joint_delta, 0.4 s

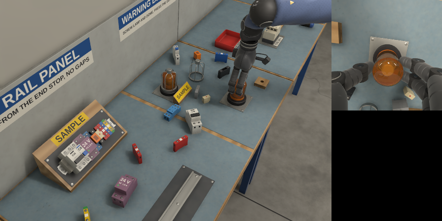R joints 133 26 -117 100 -78 37 38, 745 -114 76, 0 1 -100, -51 86 1, 46, tips 0 -34 176, 15 34 178, -15 34 178. Torso joints 395. Base. Camera 53 638 903, 61 -37 -70, -51 -86 0

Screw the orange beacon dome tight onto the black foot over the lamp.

R491504511502494492934485t500513497i500490498m500489498 T502 B500500500
